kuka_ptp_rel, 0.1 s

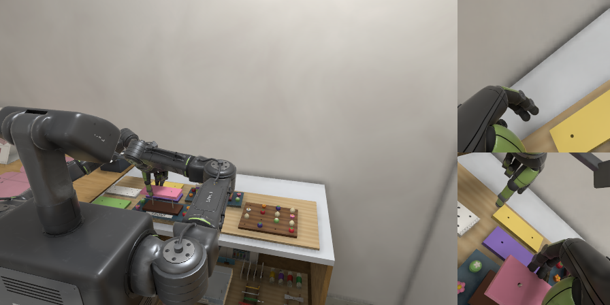R joints 93 1 -86 85 56 -90 80, 513 98 968, 0 -4 -100, 100 4 0, 52, tips 16 13 124, 24 80 125, 6 80 125, -10 43 56, -22 41 51. L joints 75 28 -58 64 49 -73 29, 684 216 937, 0 -1 -100, -100 1 0, 69, tips 15 -5 125, 24 -89 126, 7 -89 126, -10 -40 66, -22 -39 59. Torso joints 365. Base. Camera -303 -392 1536, 88 22 -42, 24 -97 1

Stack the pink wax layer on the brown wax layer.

R: PTP_REL {A1 -1.23, A2 0.06, A3 -0.77, A4 0.18, A5 -1.16, A6 0.68, A7 0.57}
R: GRIP(37.5)
L: GRIP(69.1)
